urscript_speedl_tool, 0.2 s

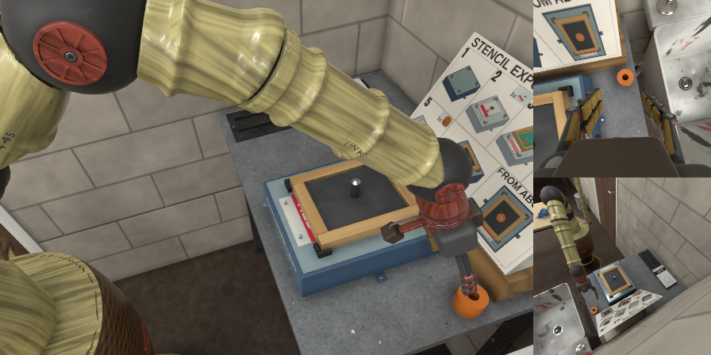R 275 629 353, 34 94 5, 14 0 -99, 82. Base. Camera 800, -6 73 68, 100 9 0

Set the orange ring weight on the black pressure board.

speedl(in_tool([0.016, 0.037, 0.182, 0.00, -0.01, 0.02]), a=5)
rq_move(98)
set_base([0.000, 0.000, 0.00])
